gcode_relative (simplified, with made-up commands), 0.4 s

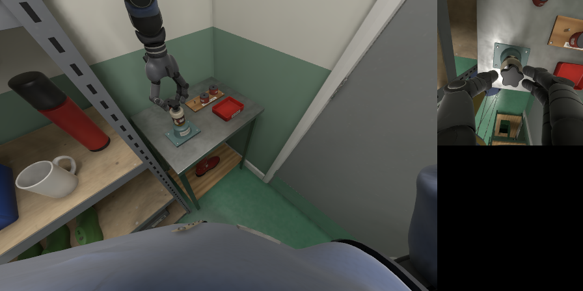R 580 255 1021, 0 0 -100, 83 -55 0, 48, tips 0 -36 177, 15 34 178, -15 36 179. Base. Camera 127 9 1398, 57 8 -82, 13 -99 0

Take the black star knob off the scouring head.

G91 G1 X0.3 Y0.5 Z-0.4 A0.1 B0.1 C-41.0 S57.1
M100 (index) 0.0 -1.5 0.1
M100 (middle) 0.0 -0.9 0.0
